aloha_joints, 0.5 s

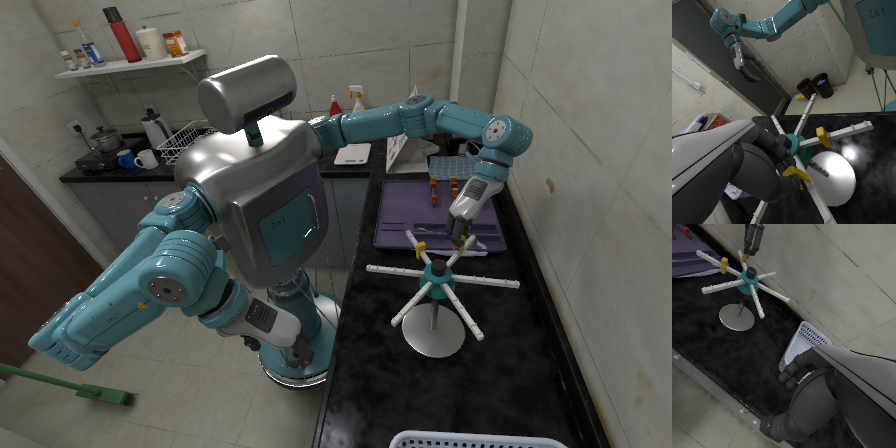R joints 100 61 -59 102 93 -97 13, 489 -309 312, -24 -9 -97, 84 47 -26, 52, tips 15 14 124, 21 80 125, 4 80 125. L joints 114 25 -96 55 133 -81 -66, 600 129 277, 0 0 -100, 8 100 0, 10, tips 15 -34 124, 24 -59 126, 6 -59 126. Torso joints 226. Base. Camera 782 -398 766, -58 53 -62, 75 65 -14
[1.997, 0.440, -1.678, 0.959, 2.329, -1.408, -1.155, 0.11, 0.015, -0.034, 0.124, 0.024, -0.059, 0.126, 0.006, -0.059, 0.126, 1.751, 1.071, -1.030, 1.778, 1.625, -1.701, 0.221, 0.54, 0.015, 0.014, 0.124, 0.021, 0.080, 0.125, 0.004, 0.080, 0.125, 0.226, 0.000, 0.000, 0.000]

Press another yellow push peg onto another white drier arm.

[1.961, 0.433, -1.660, 0.927, 2.344, -1.428, -1.208, 0.00, 0.016, -0.050, 0.118, 0.023, -0.050, 0.123, 0.005, -0.050, 0.122, 1.751, 1.072, -1.029, 1.779, 1.626, -1.701, 0.222, 0.54, 0.015, 0.014, 0.124, 0.021, 0.080, 0.125, 0.004, 0.080, 0.125, 0.226, 0.000, 0.000, 0.000]
